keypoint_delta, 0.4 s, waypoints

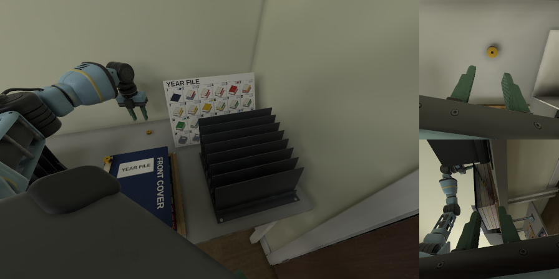R 74 513 19, -68 3 73, 3 100 -1, 28. L -328 425 572, 2 100 1, 100 -2 3, 42. Base. Head 30 45. Camera 538, 0 71 71, 100 0 0

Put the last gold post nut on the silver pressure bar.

R500500500 L503554513483501537511499462 B500500500
